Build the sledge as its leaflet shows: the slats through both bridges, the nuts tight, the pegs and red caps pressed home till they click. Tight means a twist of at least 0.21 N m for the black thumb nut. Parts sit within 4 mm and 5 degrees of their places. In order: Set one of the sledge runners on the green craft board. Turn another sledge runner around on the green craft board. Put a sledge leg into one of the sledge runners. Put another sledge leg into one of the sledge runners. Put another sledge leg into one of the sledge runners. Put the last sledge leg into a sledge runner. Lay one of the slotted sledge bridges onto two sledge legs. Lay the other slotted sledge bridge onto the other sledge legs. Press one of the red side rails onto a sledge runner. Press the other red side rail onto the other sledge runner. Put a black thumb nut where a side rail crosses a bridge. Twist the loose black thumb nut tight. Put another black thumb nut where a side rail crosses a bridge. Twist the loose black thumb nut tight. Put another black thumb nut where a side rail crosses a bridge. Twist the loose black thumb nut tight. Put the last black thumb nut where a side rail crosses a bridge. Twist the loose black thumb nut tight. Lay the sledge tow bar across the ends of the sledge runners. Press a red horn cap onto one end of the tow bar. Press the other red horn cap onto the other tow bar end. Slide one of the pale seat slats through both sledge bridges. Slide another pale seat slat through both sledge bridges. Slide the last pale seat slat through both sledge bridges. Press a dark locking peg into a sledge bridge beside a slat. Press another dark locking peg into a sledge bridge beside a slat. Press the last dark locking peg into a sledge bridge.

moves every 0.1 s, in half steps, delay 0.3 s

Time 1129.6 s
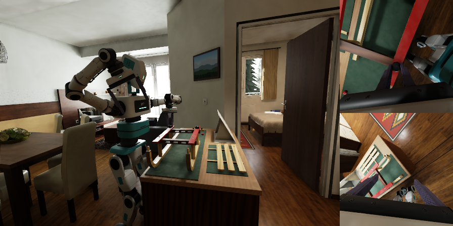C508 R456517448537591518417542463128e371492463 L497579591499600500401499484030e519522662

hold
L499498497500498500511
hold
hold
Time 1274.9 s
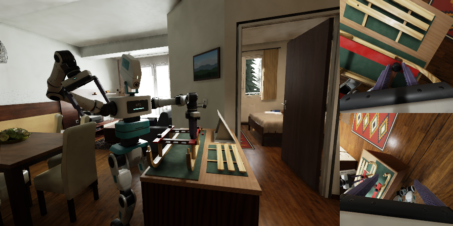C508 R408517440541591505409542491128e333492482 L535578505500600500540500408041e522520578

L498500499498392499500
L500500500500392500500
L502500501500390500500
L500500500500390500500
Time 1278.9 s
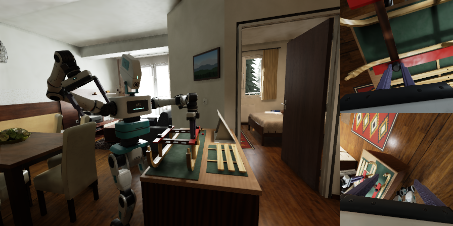C508 R408517440541591505409542491128e333492482 L535578505500600500556500583030e521520578

L502498501500606500500
L502498501500608500500
L502498501500608500500
L502498501500606500500
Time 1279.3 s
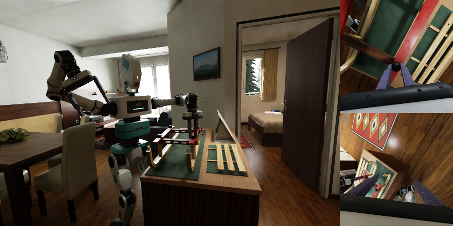C508 R408517440541591505409542491128e333492482 L535578504500600500599500515030e521520578

L502498501500606500500
L502498501500608500500
L502498501500608500500
L502498501500606500500
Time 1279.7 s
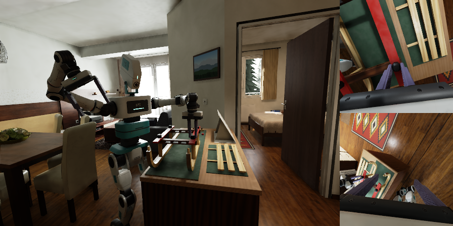C508 R408517440541591505409542491128e333492482 L535578505500600500579500438030e522520578

L502498501500606500500
L502498501500606500500
L502498501500606500500
L502498501500592500500
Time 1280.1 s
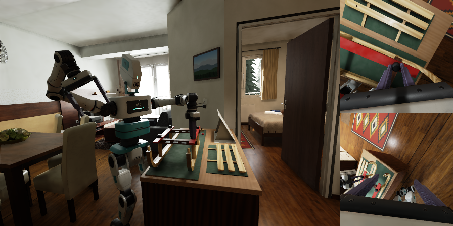C508 R408517440541591505409542491128e333492482 L535578505500600500519500402030e522520578

L502498501500574500500
L502498501500560500500
L502498501500548500500
L502498501500538500500
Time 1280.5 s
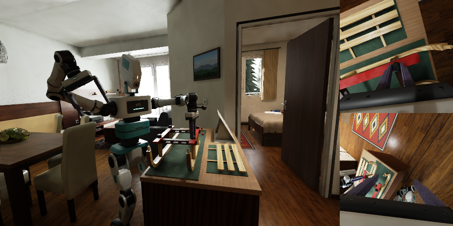C508 R408517440541591505409542491128e333492482 L535578505500600500443500418030e522520578

L502498501500530500500
L502498501500522500500
L502498501500516500500
L502498501500510500500
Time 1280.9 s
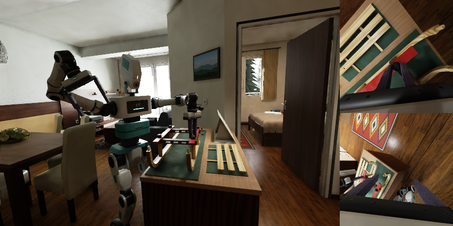C508 R408517440541591505409542491128e333492482 L535578505500600500423500437030e522520578

hold
hold
L502498501500504500512
hold
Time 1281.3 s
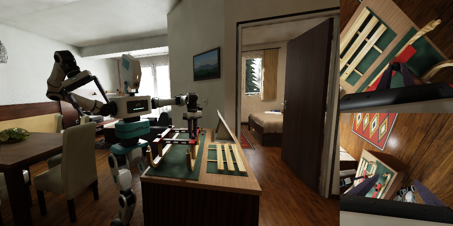C508 R408517440541591505409542491128e333492482 L535578505500600500418500443030e522520578

hold
hold
hold
hold
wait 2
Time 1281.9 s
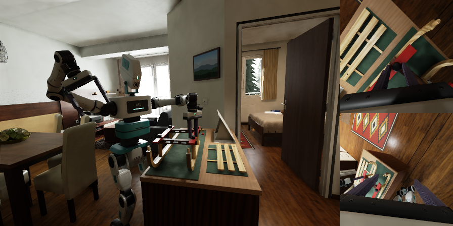C508 R408517440541591505409542491128e333492482 L535578505500600500417500444042e522520578

L499476504500498500500
L496454511500496500500
L494456532502488501500
L495474555504478501500
L493490573505470504500
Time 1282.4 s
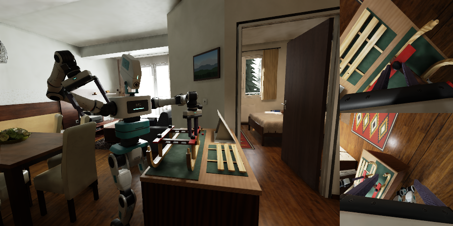C508 R408517440541591505409542491128e333492482 L535575505500600500417500444042e522519578

L489502587506466506503
L487508593506464508500
L487508594504464508504
L487510593504464508500
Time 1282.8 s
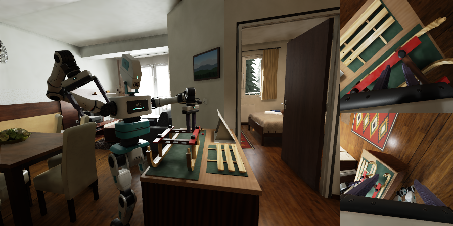C508 R408517440541591505410542491128e333492481 L534570518499600502429501430042e527517588

L485510592506464508500
L485510592506462508500
L485510592504462508500
L485510592503464509500
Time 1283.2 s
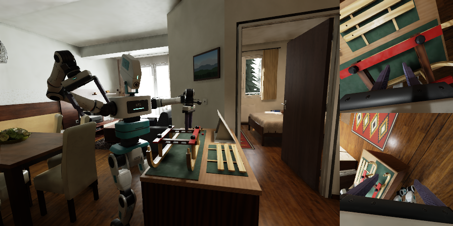C508 R408517440541591505410542491128e333492481 L531572539493600503450500413046e535519608

L488510591503464509500
L488510591503464509500
L486510590503464509500
L486510590501462509500
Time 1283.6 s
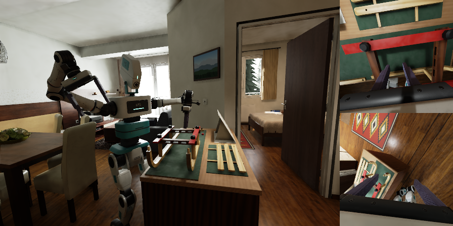C508 R408517440541591505410542491128e333492481 L528574562487599502480499402046e536523634

L487508588501464509500
L488508589499464508500
L488510589499464508500
L487516588499464508500
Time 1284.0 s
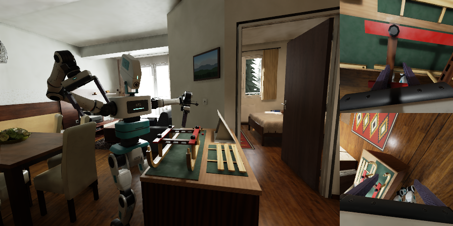C508 R408517440541591505410542491128e333492481 L525576579481598498505499400046e532525651

L489524587499464508500
L489534587499464508500
L489540587498464508500e405500581
L489544587496464505500e398502570
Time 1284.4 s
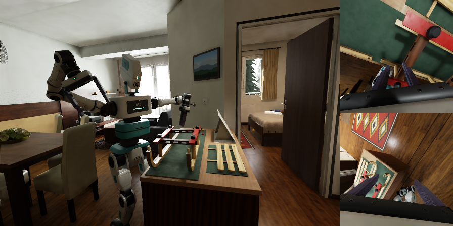C508 R408517440541591505410542491128e333492481 L522579599477597491533499405046e519526673

L490544585496466505500e394498561
L489544587496466505500e397498547
L491544587496464505500
L493544586496464505500
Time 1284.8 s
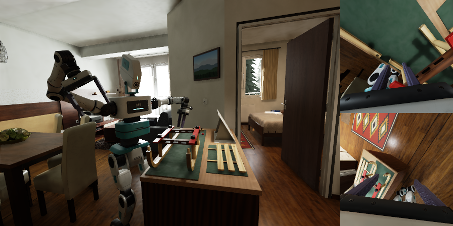C508 R408516440541591505409542491128e333492482 L520589620476595481560499420046e492525694

L493544588496464505500
L493544588496464505500
L493544586495464503500e427506506
L493544586495464503500e432514503
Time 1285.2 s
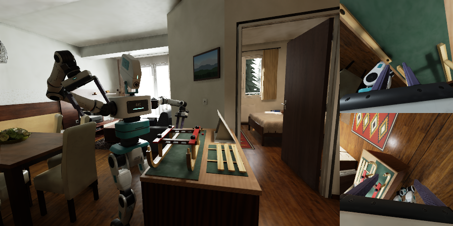C508 R408517440541591505409542491128e333492481 L518598637478593472578499437046e475525700

L493542582495466503500
L495532561497474501500
L495520541499484502500e482492498
L500510521500492500500e498482499
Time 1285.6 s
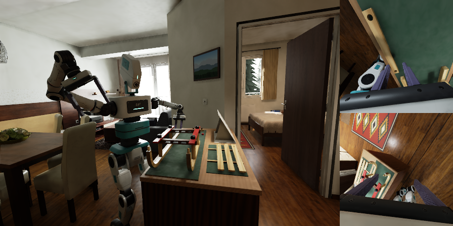C508 R408517440541591505410542491128e333492481 L516608657485591462592499461046e458526701

L501504511500496500500e500482500
L501502504e500492500
Le500496500
hold
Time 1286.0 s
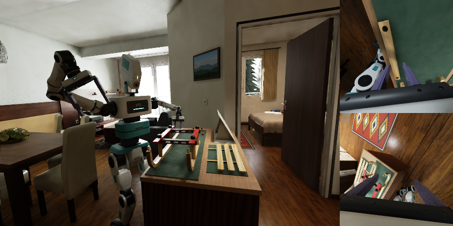C508 R408517440541591505409542491128e333492482 L516612664488590459596499471046e453525701

hold
hold
hold
hold
hold
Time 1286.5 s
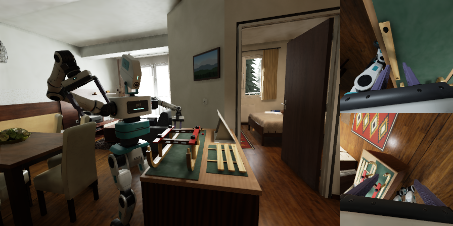C508 R408517440541591505409542491128e333493482 L516612665488590459596499472046e453524701

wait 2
L492514499502498501500e500488500
L485530501e504478499
L487538502e517478499
L496538501e525484500
L500524500e515490500
hold
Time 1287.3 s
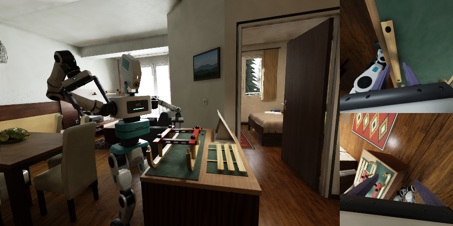C508 R408517440541591505409542491128e333493482 L513617665488591460596500473046e455521701

hold
L500498500500500500460
L500500500500500500460
L500500500500498500460
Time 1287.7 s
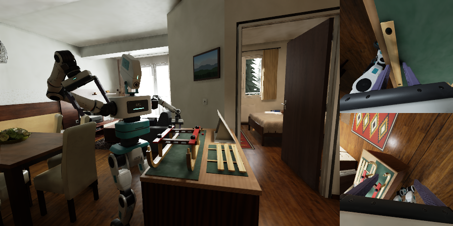C508 R408517440541591505409542491128e333492482 L513620665489591460596500473046e457520701

hold
L500500500500500500472
hold
hold
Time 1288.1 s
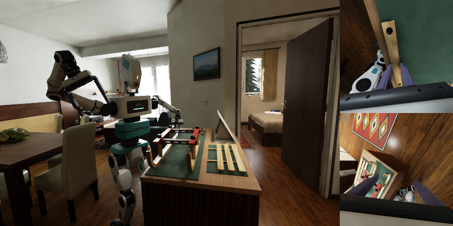C508 R408517440541591505409542491128e333492481 L513620665489591460596500474027e457520701

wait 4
L502474494500502500500
L504446487
L510424474500506500500
L517412461500510500500
L519408454499510502500e509476497
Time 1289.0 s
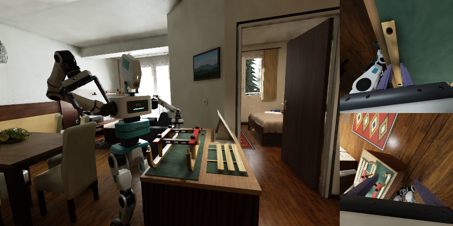C508 R408516440541591505409542491128e333492482 L514618664489591460596500473027e457519701

L518408449497512501500e518488497
L520406450497512501500
L520408450497512501500
L521416446498512499500
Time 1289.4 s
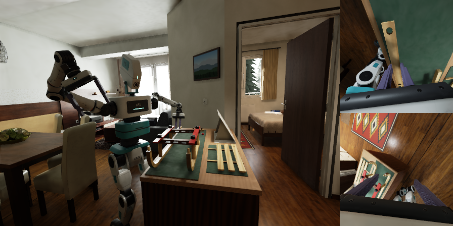C508 R408517440541591505409542491128e333492482 L517600657486591461594500467027e457512700

L526426439500514500500
L532450426499516502500
L539474412497520501500
L541486404498522499500
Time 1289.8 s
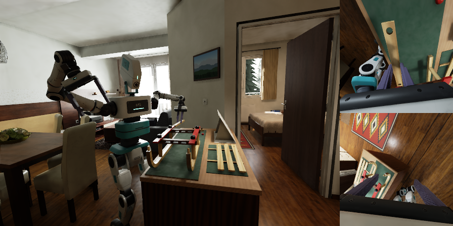C508 R408517440541591505409542491128e333492482 L521580646483591462591500459027e463508699

L541490404498522499500
L541490404498522499500
L543490405499522497500
L543492405501520498500
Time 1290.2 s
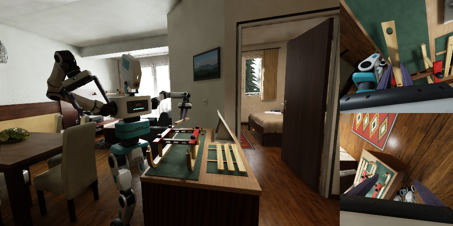C508 R408517440541591505409542491128e333492482 L530572624476591466582501443027e491512693

L541492404500520500500
L541490404498522499500
L541490404499522497500e583552390
L541494404501522498500e568534387
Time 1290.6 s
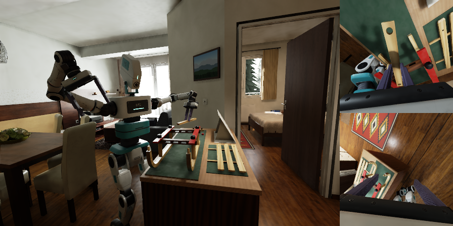C508 R408517440541591505409542491128e333492482 L538570606471591470573501432027e509521683

L539496410501522498500
L531498428498516499500
L522500450499510497500e520490445
L512500476499506497500
